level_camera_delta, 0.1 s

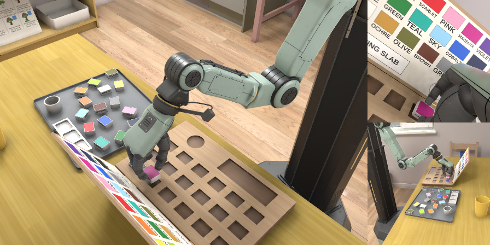R -80 680 553, 0 100 0, -77 0 -63, 13, tips 20 33 148, 21 78 150, 8 54 78, -13 50 70. Base. Camera 1607, 0 68 73, 100 0 0

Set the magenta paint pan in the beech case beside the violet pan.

R500505497499500501487t500507498i500494498m500500500r500500500
